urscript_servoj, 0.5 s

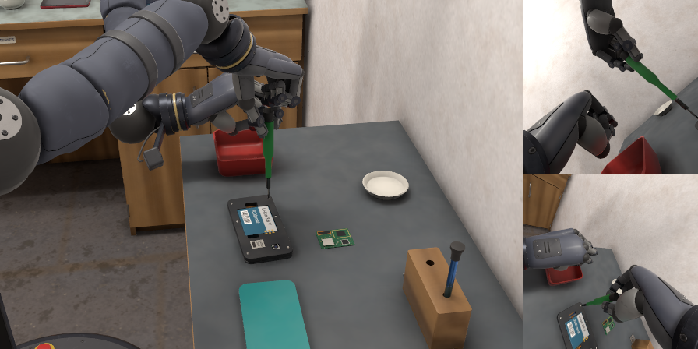R joints 36 35 -66 112 30 -58 16, 458 -40 1019, 12 -4 -99, 62 79 4, 2, tips 16 35 124, 16 59 125, 6 45 63, -10 43 56, -22 42 50. L joints 19 18 -87 81 -76 -91 106, 460 76 963, 84 25 -49, -51 3 -86, 0, tips 21 -44 80, 18 -48 125, 6 -43 74, -10 -40 67, -22 -39 60. Torso joints 920. Base. Camera 509 -868 1489, -6 83 -56, 100 7 -1
servoj([0.6323, 0.6108, -1.1527, 1.9561, 0.5244, -1.0145, 0.2774]) # right
rq_move(248) # right
set_thumb([0.016, 0.035, 0.124]) # right
set_index([0.016, 0.059, 0.125]) # right
set_middle([0.006, 0.045, 0.063]) # right
set_ring([-0.010, 0.043, 0.056]) # right
set_little([-0.022, 0.042, 0.050]) # right
servoj([0.3262, 0.3218, -1.5152, 1.4089, -1.3221, -1.5870, 1.8583]) # left
rq_move(255) # left
set_thumb([0.021, -0.044, 0.080]) # left
set_index([0.018, -0.048, 0.125]) # left
set_middle([0.006, -0.043, 0.074]) # left
set_ring([-0.010, -0.040, 0.067]) # left
set_little([-0.022, -0.039, 0.060]) # left
set_torso([0.920])
set_base([0.000, 0.000, 0.0000])

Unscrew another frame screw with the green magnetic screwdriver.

servoj([0.8523, 0.6585, -1.3109, 1.7798, 1.2051, -0.8310, -0.5474]) # right
rq_move(255) # right
set_thumb([0.018, 0.053, 0.117]) # right
set_index([0.019, 0.040, 0.117]) # right
set_ring([-0.011, 0.042, 0.056]) # right
set_index([0.017, -0.048, 0.124]) # left
set_middle([0.006, -0.043, 0.075]) # left
set_base([0.000, 0.000, -0.0002])
